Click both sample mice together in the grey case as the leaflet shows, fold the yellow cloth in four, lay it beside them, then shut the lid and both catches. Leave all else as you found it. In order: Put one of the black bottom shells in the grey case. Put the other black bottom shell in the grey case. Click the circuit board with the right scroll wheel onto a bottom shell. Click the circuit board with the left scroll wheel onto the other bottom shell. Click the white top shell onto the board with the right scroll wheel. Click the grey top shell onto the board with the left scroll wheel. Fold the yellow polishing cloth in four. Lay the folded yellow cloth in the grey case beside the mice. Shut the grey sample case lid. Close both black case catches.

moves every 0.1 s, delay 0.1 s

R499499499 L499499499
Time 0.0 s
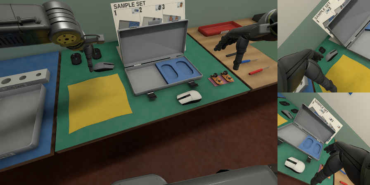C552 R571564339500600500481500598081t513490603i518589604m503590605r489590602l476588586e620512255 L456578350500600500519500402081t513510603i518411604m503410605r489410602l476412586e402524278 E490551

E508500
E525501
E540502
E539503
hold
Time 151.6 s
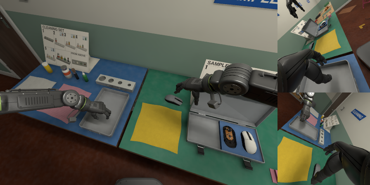C552 R551610331506600507424500565081t513491604i519588605m505582606r492534555l482533550e626558270 L454652326500600499402500480035t513485605i520437605m505436606r492466556l482467550e390564281 E500552

hold
R501504504500504500500t500504501i500495501m500496500
R502509510500508500500
R503516518499513501500t500505501i500495501m500496500
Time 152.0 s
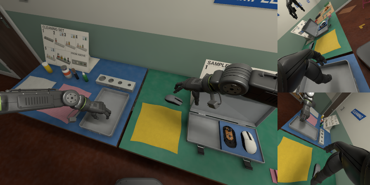C552 R551611332506600507424500565081t513491604i520588605m505589605r492534555l482533550e626559270 L454652326500600499402500480035t513485605i520437605m505436606r492466556l482467550e390564281 E500552

R504521524499517501500t500505501m501500500l500500499
R505525528499520501500t500509501i500496501m500498500r500500499l500500498
R506527529500521501500t500499500i500499500r500499500l501500500
R506527530500522501500t500498500
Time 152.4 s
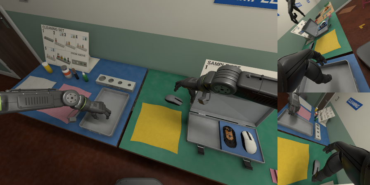C552 R552617340506600504437500578074t513497605i520583606m505585605r492534555l482533550e624562275 L454652326500600499402500480035t513485605i520437605m505436606r492466556l482467550e390564281 E500552

R506528530500522501500r500500501l500500501
R506528530500523501500i500501500
R505528530501523501500
R505528530501523501500
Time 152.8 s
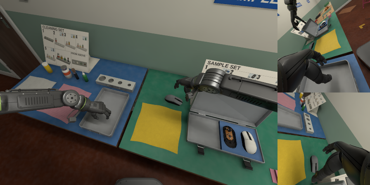C552 R554627350505600502460501592075t513495605i520583605m505583605r492534556l482533550e619568281 L454652326500600499402500480035t513485605i520437605m505436606r492466556l482467550e390564281 E500552

R506529529501522501500
R506529529500522501500e477517520
R506529529501522501500e475517520
R506530528501523501500
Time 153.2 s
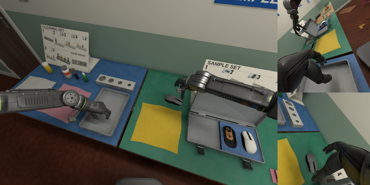C552 R556638361504600500486501599075t513495605i520583606m505583605r492534556l482533550e611574288 L454652326500600499402500480035t513485605i520437605m505436606r492466556l482467550e390564281 E500552

R506531527501523501500
R505531526501523501500
R505531525501522501500
R504530521501520501500
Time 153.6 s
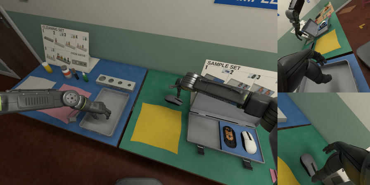C552 R557649371502600499513501599075t513495605i520583606m505583605r492534556l482533550e602581293 L454652326500600499402500480035t513485605i520437605m505436606r492466556l482467550e390564281 E500552

R504528517501518501500
R503523511502515501500
R502517506502511500500
R501510502501507500500
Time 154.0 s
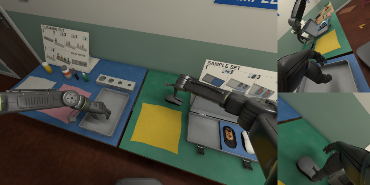C552 R558659378500600499534501594075t513495605i520583606m505583605r492534556l482533550e592587297 L454652326500600499402500480035t513485605i520437605m505436606r492466556l482467550e390564281 E500552

hold
hold
hold
hold
hold
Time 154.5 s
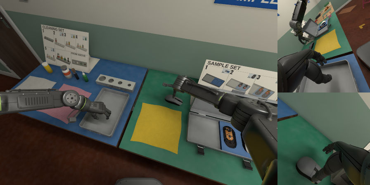C552 R558661379500600500540500592075t513496605i520583606m505583605r492534556l482533550e589589298 L454652326500600499402500480035t513485605i520437605m505436606r492466556l482467550e390564281 E500552

hold
R500499500
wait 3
R501507497
R501516496
